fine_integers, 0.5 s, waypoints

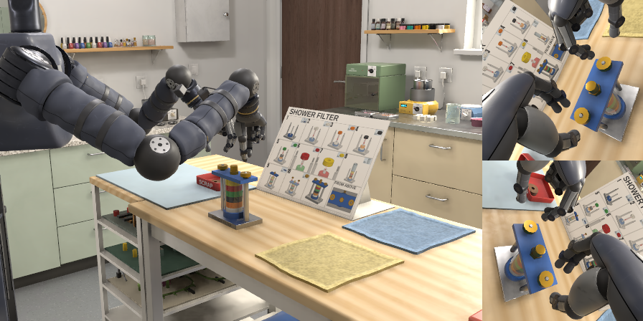R 574 -60 1053, 0 0 -100, 34 94 0, 34, tips 11 22 124, 24 71 125, 6 71 124, -10 41 60, -22 41 53. L 520 64 1051, 0 0 -100, -97 24 0, 35, tips 18 -22 125, 23 -72 125, 6 -72 125, -10 -42 59, -22 -41 53. Base. Camera 290 -1450 1370, 19 96 -23, 98 -20 -2
57355,-6022,105301,5385,30950,32,3382,1118,2237,12394,2383,7092,12479,622,7146,12419,-959,4076,5964,-2205,4093,5312,52016,6358,105078,19346,-24724,37,3462,1812,-2208,12454,2347,-7171,12519,585,-7168,12522,-1046,-4203,5866,-2200,-4083,5309,0,0,0

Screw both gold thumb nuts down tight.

54723,-11916,106171,10569,29571,63,3670,1418,2037,12394,2383,7281,12485,622,7277,12517,-956,4055,6383,-2040,3866,5835,45330,14128,106553,15423,-27333,-4,3635,1512,-2108,12454,2344,-7239,12522,578,-7222,12517,-1035,-4045,6474,-2142,-3863,5944,16,1,-3
